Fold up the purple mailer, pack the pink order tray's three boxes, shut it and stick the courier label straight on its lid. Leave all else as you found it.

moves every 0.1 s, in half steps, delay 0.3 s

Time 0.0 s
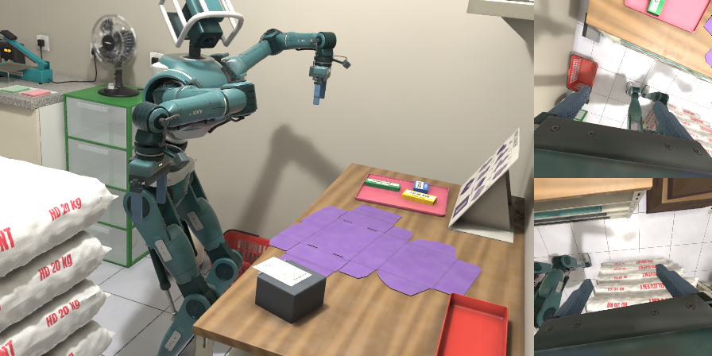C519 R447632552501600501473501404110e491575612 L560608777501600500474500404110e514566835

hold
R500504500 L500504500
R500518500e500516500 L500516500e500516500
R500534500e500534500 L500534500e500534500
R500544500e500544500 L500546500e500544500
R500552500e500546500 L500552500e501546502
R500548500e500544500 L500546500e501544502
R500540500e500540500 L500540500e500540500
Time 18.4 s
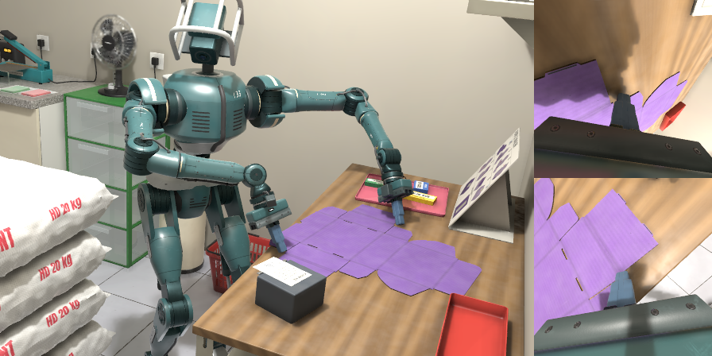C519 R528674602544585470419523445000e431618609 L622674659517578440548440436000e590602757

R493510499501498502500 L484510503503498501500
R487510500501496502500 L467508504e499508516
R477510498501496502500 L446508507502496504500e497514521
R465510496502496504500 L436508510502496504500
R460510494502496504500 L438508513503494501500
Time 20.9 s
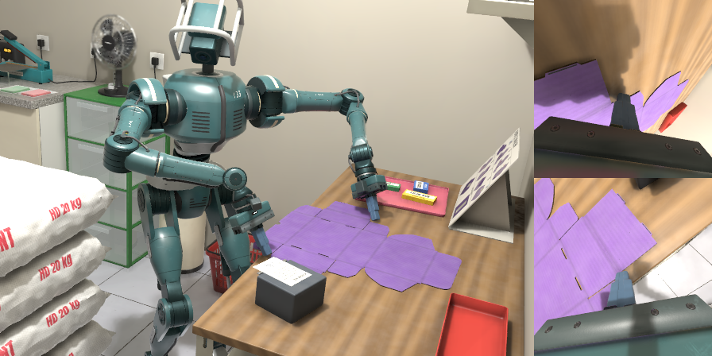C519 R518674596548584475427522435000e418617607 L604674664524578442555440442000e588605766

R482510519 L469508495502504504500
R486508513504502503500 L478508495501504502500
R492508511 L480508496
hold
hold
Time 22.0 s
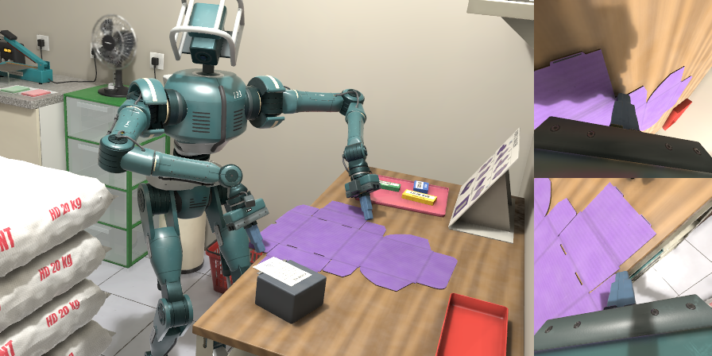C519 R514673600546585475425522438000e414616607 L598672664522579443554441440000e588605766

R532504593488468508540 L526494494486496531500
R533504595488468508537 L527500496485496534500
R530502594489468510500 L525500497485496534500
R530502594489468510500 L528498498484494532500
R528506588488472508500 L527498496484494532500
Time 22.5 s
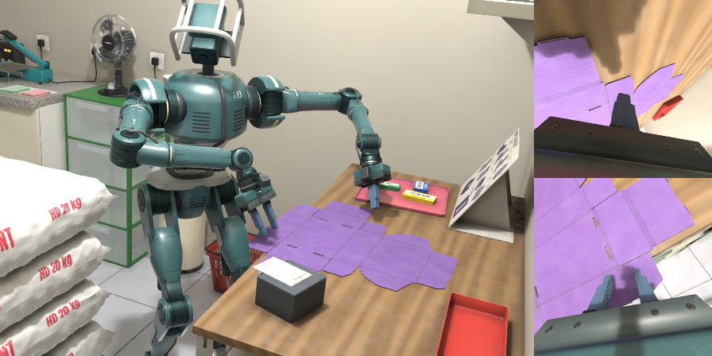C519 R520668619547585477439513422042e424613607 L602664663508576435567448447000e586605770

R518522553494484505500 L527498496484496532500
R506536517498494501500 L527498496485496534500
R500536500 L527496496485496534500
R501526497 L525496497484496532500
R503520496 L527496496484494532500e509504476
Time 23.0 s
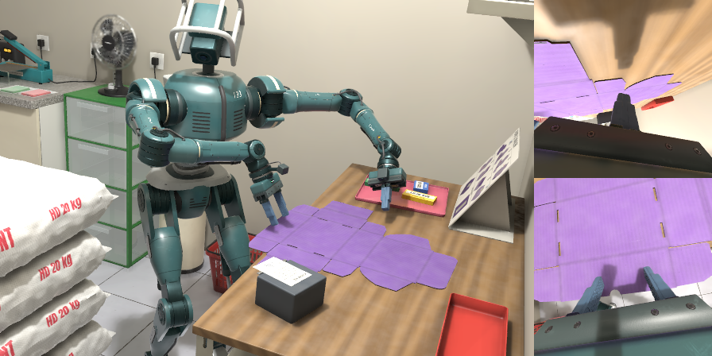C519 R527670642546587480461500408070e440612611 L610663662488564424583464457000e587606769

R503522496 L528498494485496534500
R503518496 L525506486486498531500
L512516479488500527500
L492510460491504519500
L474504444493508510500
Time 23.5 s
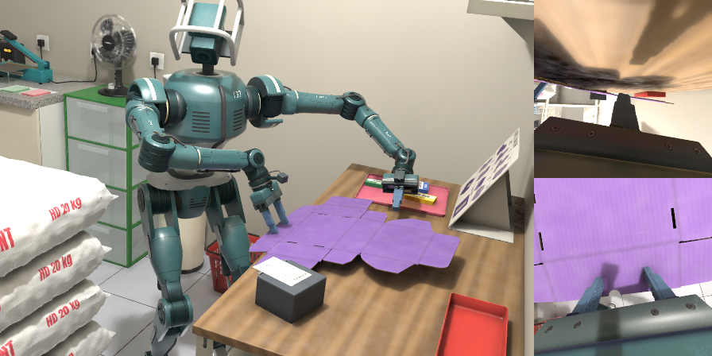C519 R528676642547586481461500408070e440616611 L617662661474546415592486464000e589608762

R501504497 L466502436496508506500
R501502497 L467500434498508505500
R499494498 L468502436498510505500
R497480499499498498500 L469502442498510505500
R502462495496494491500 L481500465
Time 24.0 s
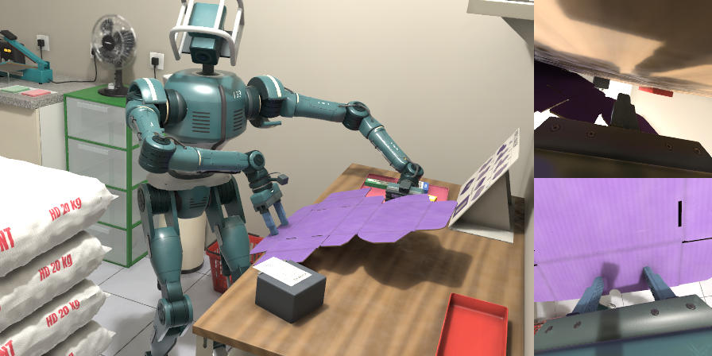C519 R528677642547586481461500408070e440617611 L614664649463534413592498460000e591613749

R509450487493488485500
R523460474494482483500 L500498500
R540478462496478482500 Le501494497
R545492455497476484500
R543500456495474485500
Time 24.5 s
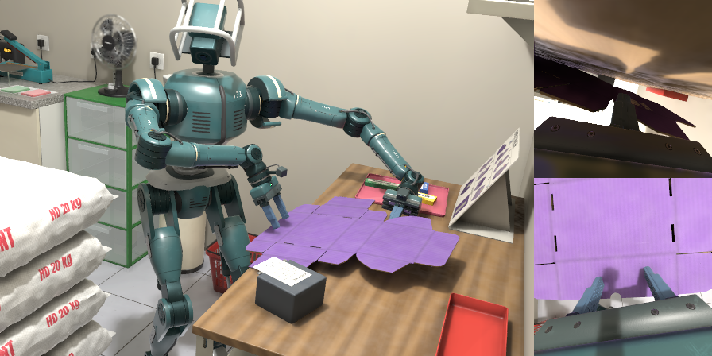C519 R528670640552583481466500406070e437613610 L608664637456531416589500454000e591616738

R532522470496476486500
R522544481499482487500
R513550490499486489500
R505544496499490494500
R499540498
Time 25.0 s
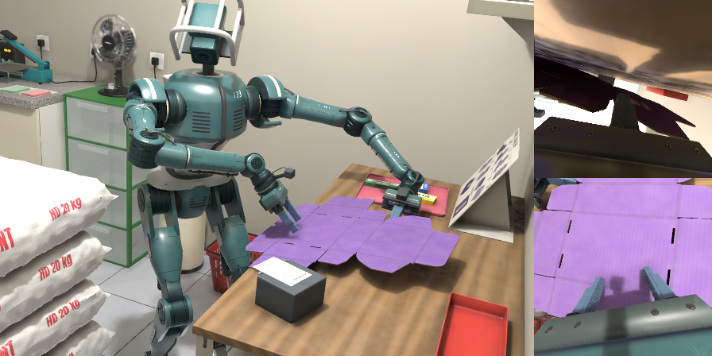C519 R539669630567574492488500401070e433614609 L608664637457531416589500454000e591615738

L501500497498500501500
R499536498504500505500
hold
hold
L502504481501506502500
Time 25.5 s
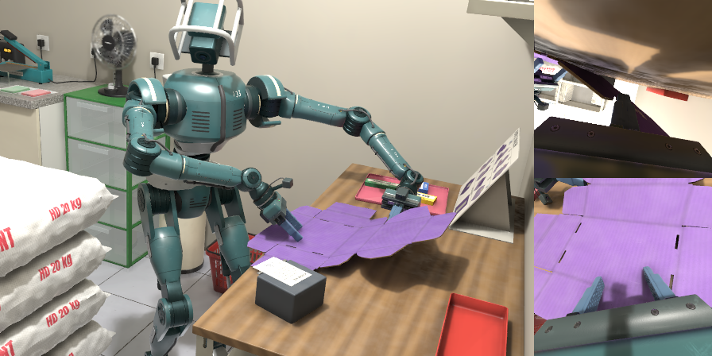C519 R541673629574568496496498400070e431618609 L608664637457532416589500454000e591615738

L502504466499510503500
R498536501 L495496465495506503500
L483486473490502507500
L467472491486502509500
L451460508486502509500
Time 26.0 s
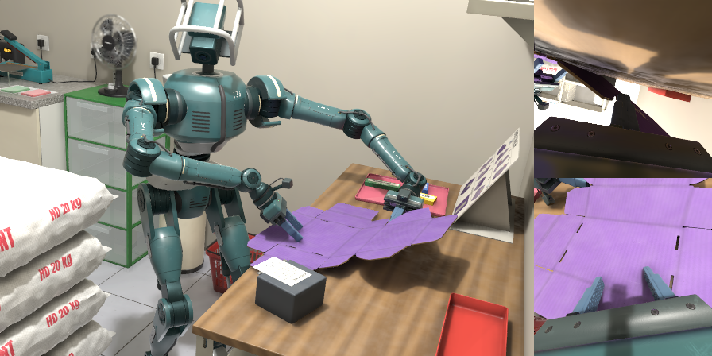C519 R542673628574567495495498400070e431619609 L609664635454531417587500451000e590617733

L439458520490502507500
L434462524494502505500
L431474528499502503500
R492534502504500509500 L429488533504502498500
L431504537509502496500e497478550
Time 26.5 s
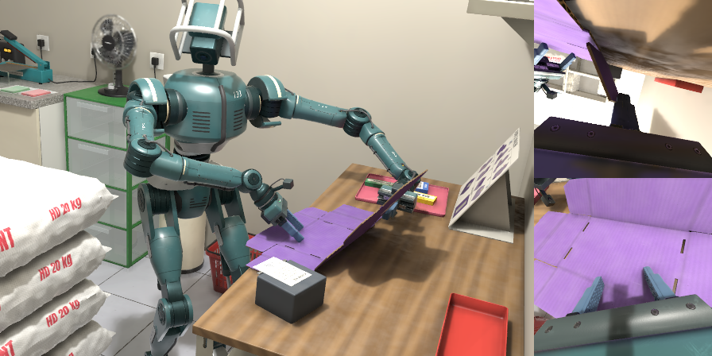C519 R542673628575566496496499400070e431619609 L602657635452521415587500451000e591615741

L433520536515504493500
L437536530524504489500
R495540498 L444548522530504488500
L451548509526506490500
L452552500525508493500
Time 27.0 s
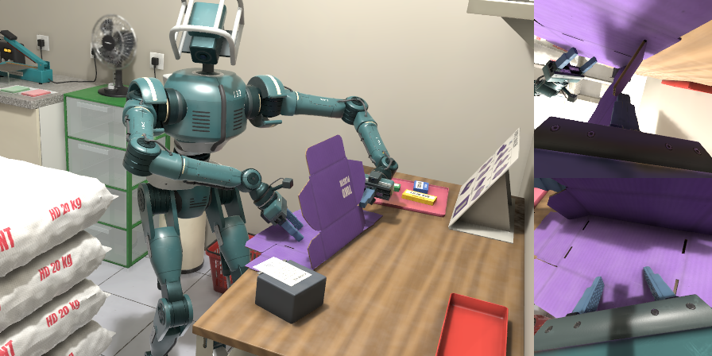C519 R542672629575566498497500400071e431618609 L585654645454527415588499452000e590610757

L452550500
L453548500
hold
hold
hold
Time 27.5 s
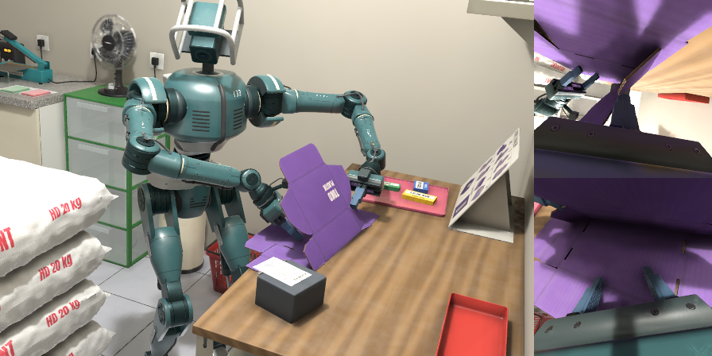C519 R542672629575566500497503400070e430618609 L581657648461544419589496455000e590606760

hold
hold
L496510497
L518502500499502503500
L541494503494502505500
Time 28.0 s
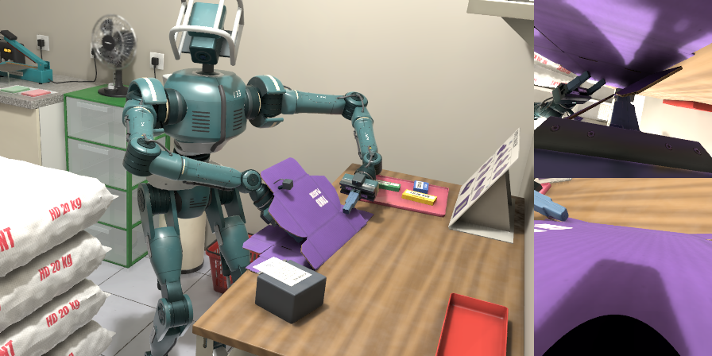C519 R542673629575567498497500400070e431619609 L576662648457546422587499451000e590607758

L559498503495502504500
L563504502498504501500
L559514499502510499500
L555524501507514497500
L555532501510514493500
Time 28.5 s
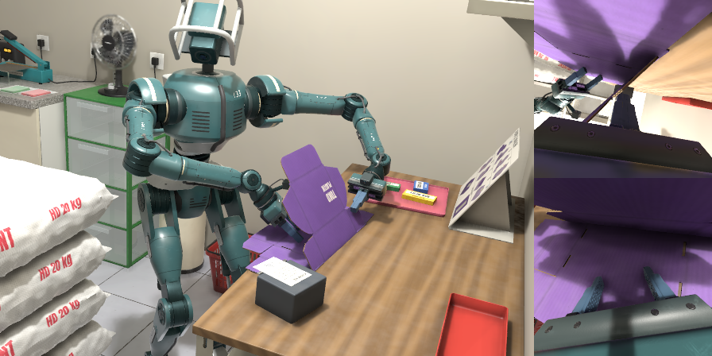C519 R542673629575567498497500400070e431619609 L583660648454542422586500450000e590608757

L547534502512512492500e504500452
L522524514512500492500
L497508526512486492500
L475500527510476493500
L462494518508470494500
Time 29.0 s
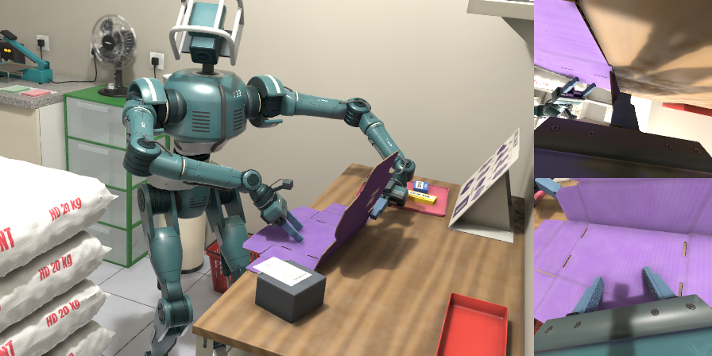C519 R542673629575567498497500400070e431619609 L598666649448549430580500440000e591609746

L455496508511468495500
L455498499512468497500
L460498490508470498500
L465502486508472498500
L470504483508476498500e503482483
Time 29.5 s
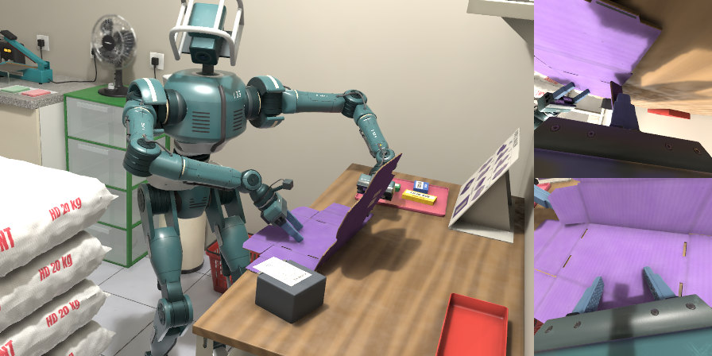C519 R542673629575567498497500400070e431619609 L592666655465558426590500457000e589605761

L477504480509480500500e505482473
L481506478509482500500e506482466
L486504480504482500500e505484473
L492504488
hold
